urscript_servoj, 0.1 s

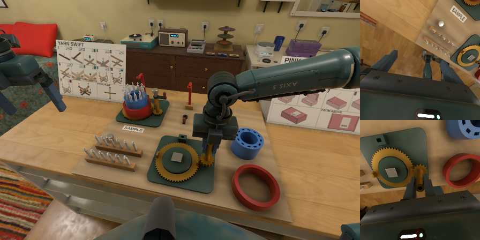R joints 107 37 -112 118 -83 73 89, 382 -125 128, -1 0 -100, -21 -98 0, 20. L joints -33 131 34 99 123 -80 29, 446 324 273, 0 0 -100, 0 -100 0, 110. Torso joints 396. Base. Head -6 43. Camera 112 -8 509, 73 -7 -68, -10 -100 0
servoj([1.8685, 0.6517, -1.9616, 2.0557, -1.4415, 1.2791, 1.5528]) # right
rq_move(209) # right
servoj([-0.5685, 2.2898, 0.6009, 1.7239, 2.1448, -1.4008, 0.5128]) # left
rq_move(0) # left
set_torso([0.396])
set_base([0.000, 0.000, 0.0000])
set_head([-0.0987, 0.7489])

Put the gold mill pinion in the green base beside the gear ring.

servoj([1.8197, 0.6417, -1.9956, 2.0514, -1.5028, 1.2337, 1.5694]) # right
rq_move(254) # right
servoj([-0.5669, 2.2888, 0.6007, 1.7249, 2.1447, -1.4012, 0.5129]) # left
set_head([-0.0966, 0.7498])
